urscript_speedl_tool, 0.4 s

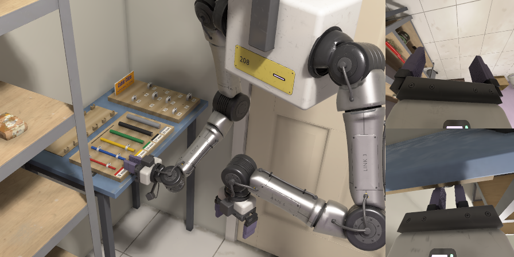R -199 1065 1327, -88 -1 48, -48 0 -88, 21. L 132 971 960, 0 100 0, 66 0 -75, 94. Base. Camera 1903, 1 57 82, 100 -2 0

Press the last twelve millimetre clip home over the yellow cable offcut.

speedl(in_tool([-0.069, -0.002, 0.004, 0.00, 0.02, 0.00]), a=5) # right
rq_move(255) # right
speedl(in_tool([0.000, 0.000, 0.000, 0.00, 0.00, 0.00]), a=5) # left
rq_move(0) # left
set_base([0.000, 0.000, 0.000])
